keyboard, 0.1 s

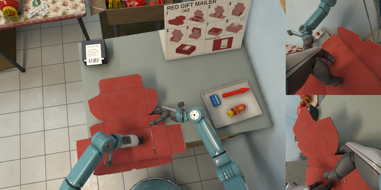R 33 1094 226, -90 9 -42, -23 73 64, 60, tips 15 11 125, 19 86 126, 4 85 125. L -54 1135 115, 0 100 0, -97 0 -25, 57, tips 14 -11 124, 21 -83 125, 4 -82 125. Base. Camera 1952, 0 95 30, 100 0 0

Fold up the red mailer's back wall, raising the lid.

R> a1 f1 s2 i4 x3 index 2 -2 0 middle 0 -2 0 L> z5
